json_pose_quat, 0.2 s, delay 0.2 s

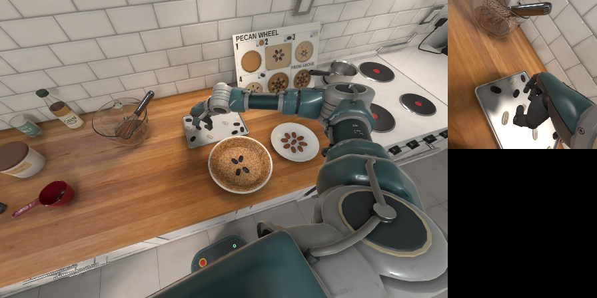R 578 -142 52, 1 -3 -100, 90 43 0, 19, tips 17 23 106, 17 71 108, 6 44 74, -10 40 66, -21 39 60. Base. Head -24 58. Camera 117 -33 615, 48 -21 -85, -41 -91 0
{"arm": {"position": [0.578, -0.142, 0.052], "rotation": [0.013, 0.535, 0.844, -0.009], "gripper": 0.019, "thumb": [0.017, 0.023, 0.106], "index": [0.017, 0.071, 0.108], "middle": [0.006, 0.044, 0.074], "ring": [-0.010, 0.040, 0.066], "little": [-0.021, 0.039, 0.060]}, "base": [0.000, 0.000, 0.000], "head": [-0.426, 1.016]}

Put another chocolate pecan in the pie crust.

{"arm": {"position": [0.613, -0.135, 0.025], "rotation": [0.001, 0.566, 0.825, 0.001], "thumb": [0.016, 0.023, 0.106], "index": [0.016, 0.071, 0.108]}}
